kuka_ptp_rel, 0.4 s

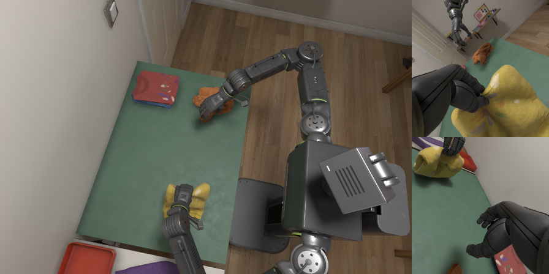R joints 64 87 -66 127 88 -47 -1, 435 -270 203, 7 6 -100, 76 64 9, 44, tips 13 11 104, 18 67 105, 3 67 105, -10 68 102, -23 70 91. L joints 63 46 -66 108 101 -59 -39, 458 62 170, 0 -18 -98, -2 98 -18, 0, tips 13 -31 104, 18 -44 106, 3 -42 107, -11 -38 103, -23 -40 92. Torso joints 707. Base. Camera 428 200 1155, 1 -36 -93, -98 -20 7

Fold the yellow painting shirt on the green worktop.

R: GRIP(44.3)
L: PTP_REL {A1 1.40, A2 2.63, A3 3.04, A4 0.89, A5 3.28, A6 -1.53, A7 1.05}
